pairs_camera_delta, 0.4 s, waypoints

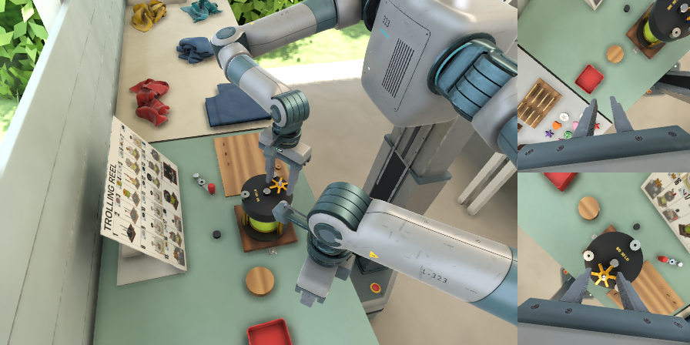R 60 32 893, -3 67 74, -79 -48 39, 59. L 101 230 618, -3 67 74, 44 -66 61, 31. Base. Camera 874, 3 -67 -74

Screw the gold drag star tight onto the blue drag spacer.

R: position x=+0 y=+0 z=+0 rotation rx=+0.0 ry=-5.5 rz=-5.6 grip=+15 | L: position x=+0 y=+0 z=+0 rotation rx=-0.1 ry=+0.0 rz=+0.0 | base forward=+0 left=+0 turn_left=+0.0
